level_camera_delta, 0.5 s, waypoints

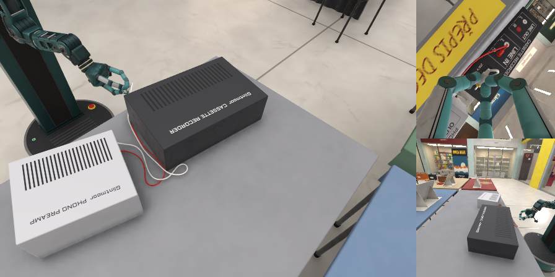R -278 711 788, 91 22 -35, 25 -97 5, 5, tips 0 -18 152, 6 4 148, -6 4 149. Base. Camera 1563, 4 79 61, 100 -6 0

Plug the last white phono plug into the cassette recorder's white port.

R492497496475477527525t500535477i471483471m529483471 B500500500
